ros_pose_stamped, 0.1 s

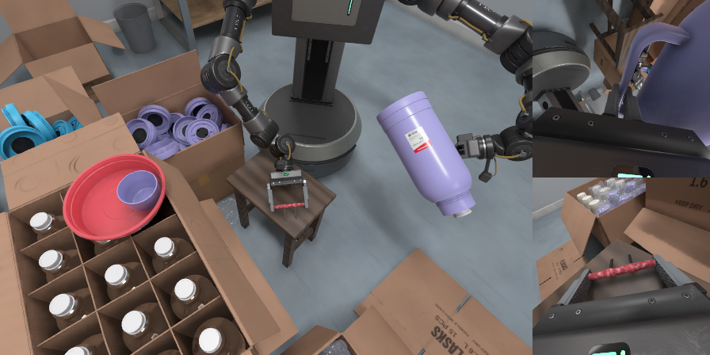R 659 -18 417, 85 27 -45, 30 -96 -1, 105. L 504 374 593, -2 -88 -47, 59 -39 71, 9. Camera 1130 4 1277, -55 -12 -83, -19 98 -1
right_pose: {position: {x: 0.6591, y: -0.0176, z: 0.4171}, orientation: {x: -0.843, y: -0.125, z: -0.517, w: 0.081}}
right_gripper: {position: 0.1052}
left_pose: {position: {x: 0.5036, y: 0.3742, z: 0.5932}, orientation: {x: 0.815, y: 0.263, z: -0.169, w: 0.487}}
left_gripper: {position: 0.0089}

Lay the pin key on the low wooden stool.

right_pose: {position: {x: 0.6584, y: -0.0178, z: 0.4162}, orientation: {x: -0.844, y: -0.126, z: -0.516, w: 0.081}}
right_gripper: {position: 0.0955}
left_pose: {position: {x: 0.5036, y: 0.3744, z: 0.5950}, orientation: {x: 0.814, y: 0.260, z: -0.166, w: 0.493}}
left_gripper: {position: 0.0000}
